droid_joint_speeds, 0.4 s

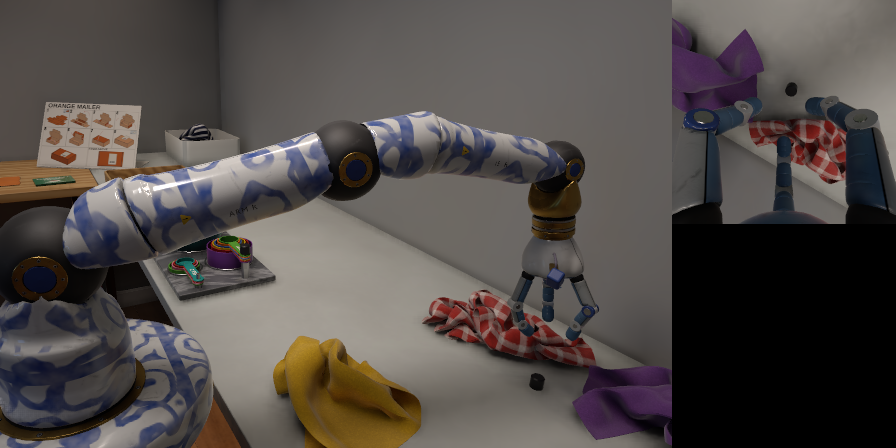R joints 13 67 1 32 -6 75 -110, 714 -173 122, 9 -11 -99, -14 98 -12, 54, tips 0 -35 147, 30 17 147, -30 17 147. Torso joints 578. Base. Camera 66 -555 503, 50 80 -33, 85 -52 4

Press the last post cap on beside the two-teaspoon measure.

[0.00, 0.01, 0.00, 0.06, 0.00, -0.08, 0.01, 0.62, 0.000, 0.000, 0.000, 0.000, 0.000, 0.000, 0.000, 0.000, 0.000, 0.000, 0.000, 0.000, 0.000]
